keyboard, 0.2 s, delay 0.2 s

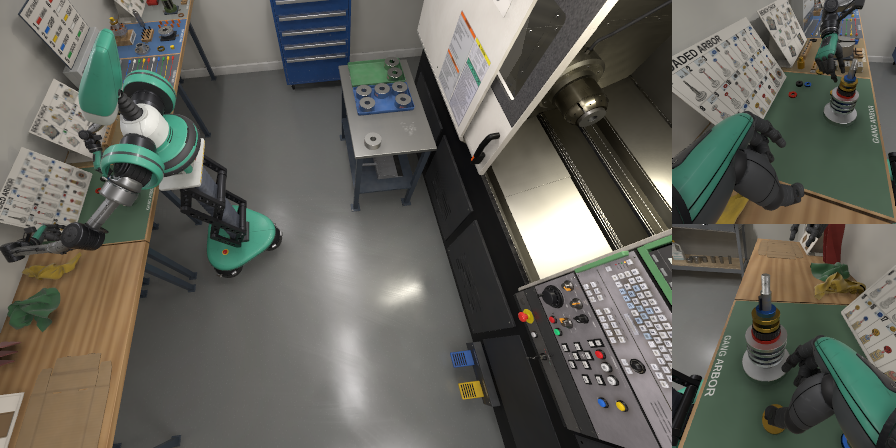R -1237 1258 918, 50 86 -12, -24 0 -97, 32, tips 15 14 125, 15 79 126, 6 44 75, -10 40 66, -21 39 60. L -1257 1159 514, 37 87 33, 67 -1 -74, 35, tips 15 -13 125, 15 -81 125, 7 -44 74, -10 -41 66, -21 -39 60. Base. Camera 1361, -2 90 43, 100 2 0

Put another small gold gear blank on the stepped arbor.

R> f9 w7 L> x1
